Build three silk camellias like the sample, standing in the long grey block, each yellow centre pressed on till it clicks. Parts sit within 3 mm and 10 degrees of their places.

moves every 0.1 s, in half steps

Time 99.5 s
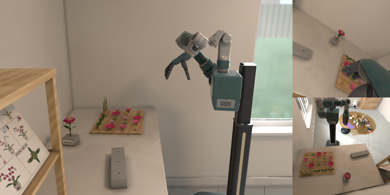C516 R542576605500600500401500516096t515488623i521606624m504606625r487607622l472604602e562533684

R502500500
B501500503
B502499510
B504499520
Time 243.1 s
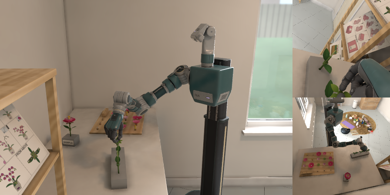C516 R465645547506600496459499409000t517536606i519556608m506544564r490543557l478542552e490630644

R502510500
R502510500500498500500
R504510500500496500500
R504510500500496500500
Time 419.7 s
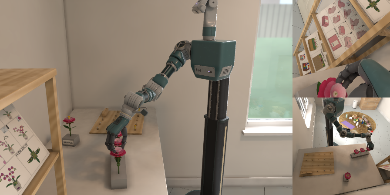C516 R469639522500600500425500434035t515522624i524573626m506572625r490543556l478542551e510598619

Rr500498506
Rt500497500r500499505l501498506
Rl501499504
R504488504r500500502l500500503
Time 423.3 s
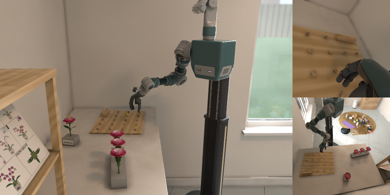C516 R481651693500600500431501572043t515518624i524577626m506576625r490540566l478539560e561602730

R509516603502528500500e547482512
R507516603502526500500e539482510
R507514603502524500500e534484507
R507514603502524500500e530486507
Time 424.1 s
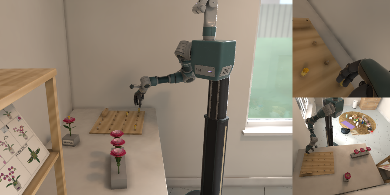C516 R485658740500600500461501592043t515518624i524577626m506576625r490540566l478539560e576598731

R505520595502514500500
R503526575502510500500
R502532540
R501526514502502502500
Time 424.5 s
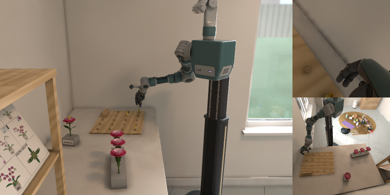C516 R486664756501600499468501595043t515518624i524577626m506576625r490540566l478539560e576598731

R500512500
hold
hold
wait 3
R499498494
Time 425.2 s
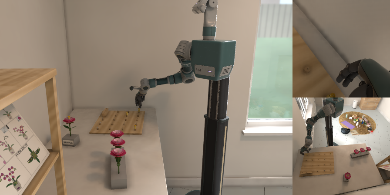C516 R486666757500600500468500595043t515518624i524577626m506576625r490540566l478539560e576599730

hold
hold
hold
R498506498t500505500i500494500m500496501
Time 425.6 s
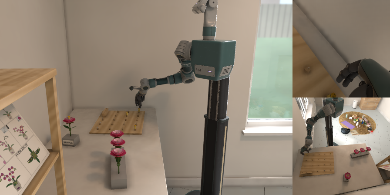C516 R485666756500600500468500595043t515518624i524577626m506576625r490540566l478539560e576599730

R500510498t500511500i500489500m500490501
R500512498t500504500i499498500m500499500
R500512498t501509498i499496499m500496498r500500497l501501498e492500503
R500514498t500502500i500496500m500496500r501500500l501500500
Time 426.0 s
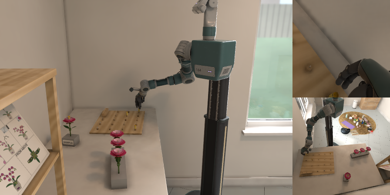C516 R485669757500600500468500595027t515527624i523569625m506570625r490540565l479539559e575600730

R500512498t500501500i500497500m500497500r500500501
R500512496t500503499i500497499m500497499r500500499l500500499
R500512496t500499500i500499500m501500500r500500501l500500501
Rt500503500i500497500m500498500r500500499l500501500
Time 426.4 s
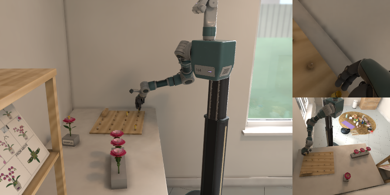C516 R485671756500600500468500595023t515529624i524566625m506567625r490540565l479539559e574601729

Rt500506499i500496499m500496499r500501498l500501498
Rt500499500i500499500m499500500r500500501l500500501
Rt500498501i500502501m500500501l500499501
Rt500498501i500500501m500499501
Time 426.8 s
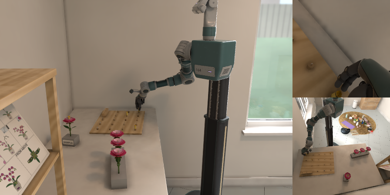C516 R485671756500600500468500595021t515529624i524565626m506566625r490540566l479539560e574601729

R500500498t500503500i500495500m501496500
Rt500505500i500494500m500495500
Ri500494500m500495500
Rt500503500i500494500m500495500
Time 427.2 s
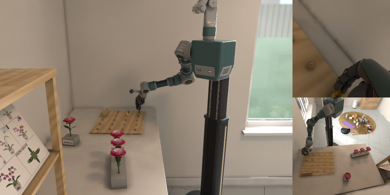C516 R485672757500600500468500595010t515533624i524558626m506560625r490540566l479539560e574601729

Rt500504500i500494500m500495500
Ri500494500m500495500
Rt500501499i500498499m500499499
Rt500506498i499497498m500498498r500500499l500501499
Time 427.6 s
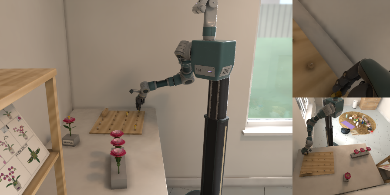C516 R485671757500600500468500595007t515533624i524554626m506557625r490540566l479539560e574601729

Rt501510497i499496498m500496498r500500497l501500497
Rt501512496i499495498m500495498
Rr500500497l501501497
Rt501511497i498494498m499494498r500500497l501500497
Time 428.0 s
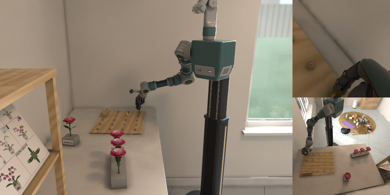C516 R485672757500600500468500595005t515536624i524554625m507557625r490540563l479540556e574601729

Rm499494497r500500497
Rr500500497l500500498
R500496498
R500488498m500495498r500500497l500500498
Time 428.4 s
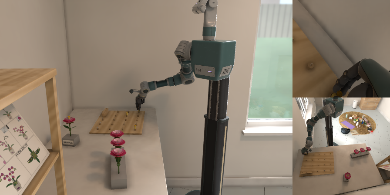C516 R485671757500600500468500595005t515535624i524554626m506557625r491540560l479540554e574601729

R500476496
R501462492r500501498l500501498
R500452480
R495460447500492498500
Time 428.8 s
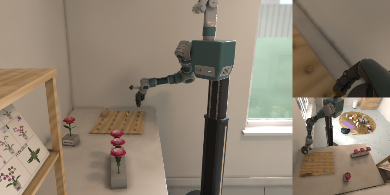C516 R485663754500600500467500595005t515535624i524554626m506557625r491541557l479540552e576599731

R490472413500484498500r499501499l500501499e496498502
R487478394500480500500e492502499
R488478392500478500500e488506497
R488480392500474500500r500502499l500501500e484508497
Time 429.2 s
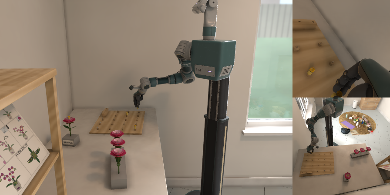C516 R482658732500600501453500588005t515535624i524554626m506557625r490541556l478541551e575599730

R488482390500472500500e478508498
R486482390498470500500e472508499
R488480392498468500500e468506501
R488480392500468500500e462508501
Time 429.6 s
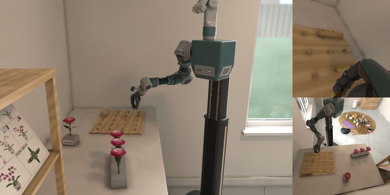C516 R479654708500600500434500575005t515535624i524554626m506557625r490543556l478542551e570601730

R488482392500468500500
R489482397500466500500
R489482401498466498500
R489482403498466498500e444506495
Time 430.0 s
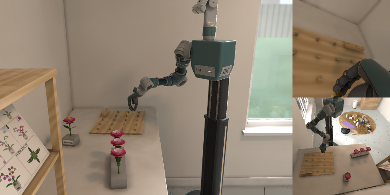C516 R476650686500600500417500556005t515535624i524554626m506557625r490543556l478542551e560604729

R491484403500466500500e440504493
R491484405500466500500e441506489
R491482405498466500500e439510482
R490482407498466500500e438510478
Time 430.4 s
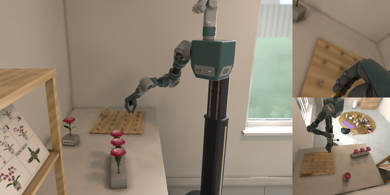C516 R474646665500600500406500533005t515535624i524554626m506557625r490543556l478542551e547605726

R490484407500466500500e438508474
R489484405500466500500e437508468
R489482405498466500500
R491482405498466500500
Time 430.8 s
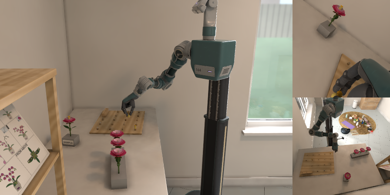C516 R471643645500600500400500508005t515535624i524554626m506557625r490543556l478542551e533608718

R491482403498466500500
R489482401498466500500
R489480397500466500500
R489480395500468500500
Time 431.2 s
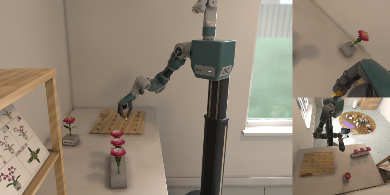C516 R468639622501600501402501482005t515535624i524554626m506557625r490543556l478542551e520611705

R489480395498468500500
R489480395498470500500
R489480395498472500500
R489480395498474502500
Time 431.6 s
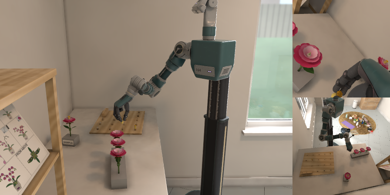C516 R465635599501600501408501461005t515535624i524554626m506557625r490543556l478542551e510613687

R489480397498476502500
R489480401498480500500
R490482407498484500500
R493490427498490502500
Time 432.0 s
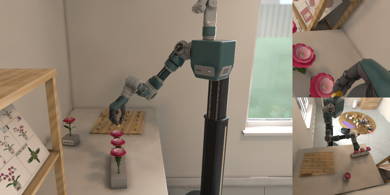C516 R462631577501600500414501448005t515535624i524554626m506557625r490543556l478542551e504612668

R496498453
R500502480e493494485
R503500494500500500500e494496497
hold
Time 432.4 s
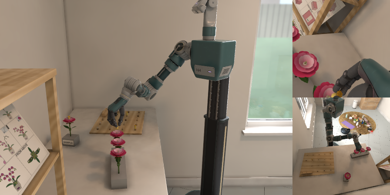C516 R462632573500600500415501447005t515535624i524554626m506557625r490543556l478542551e503611662

hold
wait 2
R506500503
hold
hold
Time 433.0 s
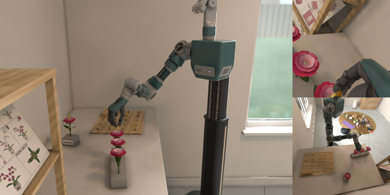C516 R462632573500600500415500447005t515535624i524554626m506557625r490543556l478542551e503611663

R504498500
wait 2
R504500500500500502500
R504504498499500508500
R504506496501500510500
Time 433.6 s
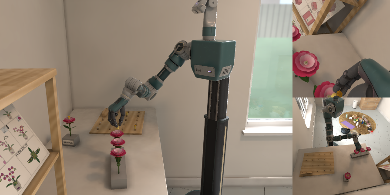C516 R462632573498600500415498447005t515535624i524554626m506557625r490543556l478542551e504611663

R504508496501500510500
R504508496501500512500
R506508499501500512500
R504508498501500508500
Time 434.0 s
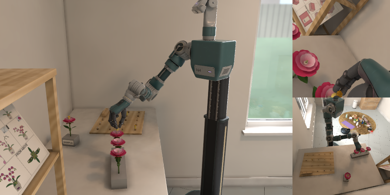C516 R462634573490599501415492447005t515535624i524554626m506557625r490543556l478542551e505612664

R502506498
R502506500
R504506500
R504504500
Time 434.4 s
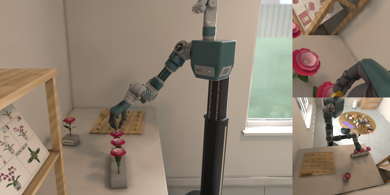C516 R462636572488599501416491447005t515535624i524554626m506557625r490543556l478542551e506613664

R504504500
R504506500
R506508501
R506506501
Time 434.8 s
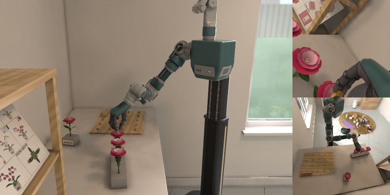C516 R462637573488599501415491447005t515535624i524554626m506557625r490543556l478542551e506613664

hold
R504500500
hold
hold
R502498500
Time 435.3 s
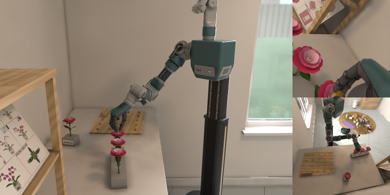C516 R463638573488599501415491447005t515535624i524554626m506557625r490543556l478542551e506613664

Rt500509497i499496498
Rt500504499i500498499m500498499
Rt500499500i500501500m500501500
Rt500499500i500501500
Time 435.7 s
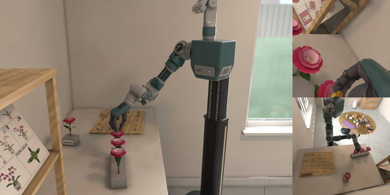C516 R463638573488599501415491447007t515534624i524555626m506558625r490543556l478542551e506613664

Rt500498500i500502500m500502500
Rt500498500i500502500m500502500
Rt500496500i500505500m500505500
Rt500495500i500508500m500505500r500499502l500500503
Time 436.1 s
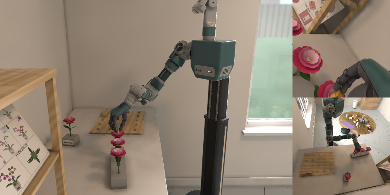C516 R463638573488599501415491447014t515531624i524559625m506562625r490543556l478542551e506613664

Rt500498500r500498506l501498505
Rr500498504l501497505
Rr500497504l501498504
Rr500498503l500500503
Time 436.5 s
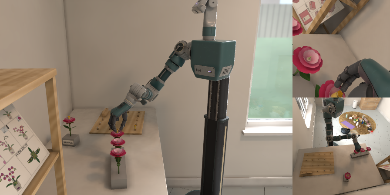C516 R463638573488599501415491447019t515530624i524564625m506564625r490540562l479539557e506613664

Rr500499503l500500502
R504488502500500498500l500500502
R505476509499500494500r500500502
R508480519497500488500r500501502
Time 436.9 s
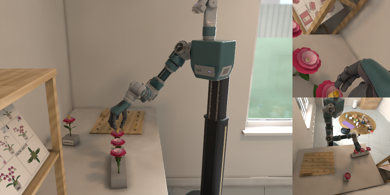C516 R463635574492600500415493447019t515530624i524564626m506564625r490539565l479539559e506613665

R510492527498498482500
R508498523499498486500
hold
hold
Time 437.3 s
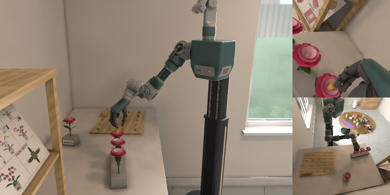C516 R464634578500600500415500447019t515530624i524564626m506564625r490540566l479539559e505612668

hold
hold
hold
R502502500
R502508498
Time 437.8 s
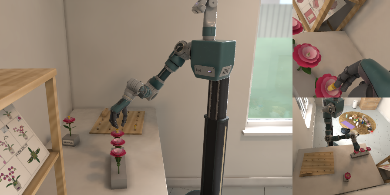C516 R464635577500600500415500447019t515530624i524564626m506564625r490540566l479539559e505612668

R502512498
R502512500
R504516502
R504518502
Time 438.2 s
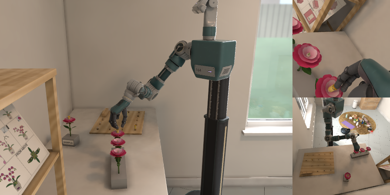C516 R464636577499600499415498447018t515530624i524562624m506564625r490540566l479539559e506613668

R504520500i500504501
R504520500
R506522503i500506502
Ri501507503
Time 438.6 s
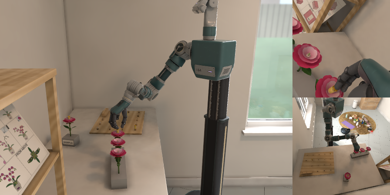C516 R464636577498600498415498447017t515530624i523560623m506564625r490540566l479539559e506613668

R506520505i501509503
Ri502510503
hold
Ri502510503
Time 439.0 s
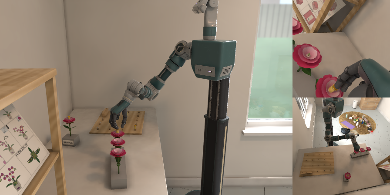C516 R464636577498600498415497447019t515530624i523562624m506564625r490540566l479539559e506613668

hold
Ri501508503
Ri501507502
R504516502
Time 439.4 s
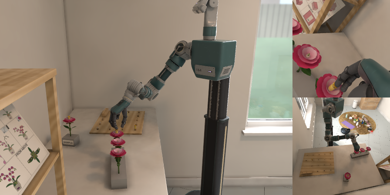C516 R464636577498600497415497447020t515530624i524566626m506564625r490540566l479539559e506613668

R504510502i501505501
R504504502
R504502502i500503501
R504502502i500501500
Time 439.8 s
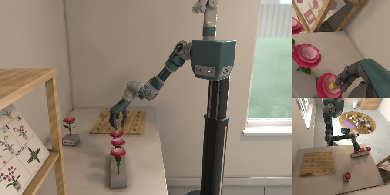C516 R464635577499600499415499447022t515530624i524569627m506564625r490540566l479539559e506613668

hold
R504502502i500499500
R504500500i500498500
Ri500498499
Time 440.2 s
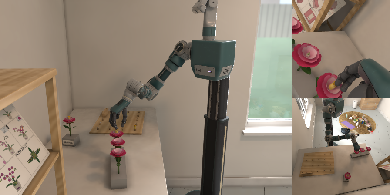C516 R464635577499600499415499447021t515530624i524568627m506564625r490540566l479539559e506613668

R504502500i500498499
Ri500498499
hold
Ri499499500
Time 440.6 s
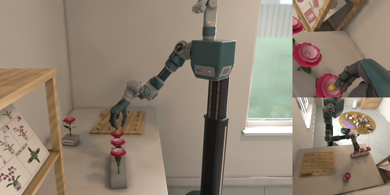C516 R464636577500600500415499447020t515530624i524565625m506564625r490540566l479539559e506613668

hold
hold
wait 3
Ri501500500
R504500500
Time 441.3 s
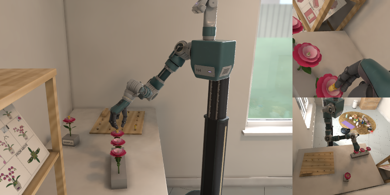C516 R464636577500600500415499447019t515530624i523564625m506564625r490540566l479539559e506613668

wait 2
R502498500i500501500
hold
R502496500
R504494500
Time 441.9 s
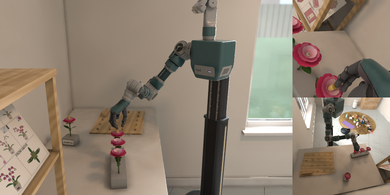C516 R464635577500600500415500447020t515530624i524564625m506564625r490540566l479539559e506613668

R504492500
R502490500
R502486500
R504482498
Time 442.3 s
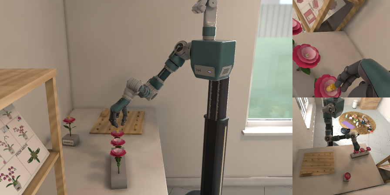C516 R464633577500600500415500447020t515530624i524565625m506564625r490540566l479539559e505612668

R504486498
hold
hold
hold
R502498518500502500500t500499500i500501500m500501500
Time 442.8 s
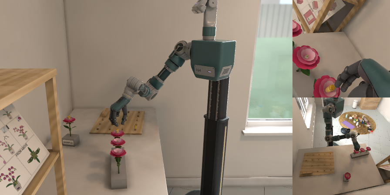C516 R464632577500600500415500447020t515530624i524565625m506564625r490540566l479539559e505612667

R503496538500506500500
R502502564500510500500
R504512585500516500500
R503516599500520500500
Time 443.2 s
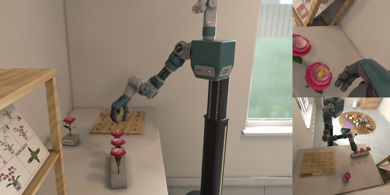C516 R464633590500600499411499454021t515529624i524565625m506565625r490540566l479539559e507613678

R503516601502522500500
R503516601502524500500
R503516601500526500500
R503516603500530500500
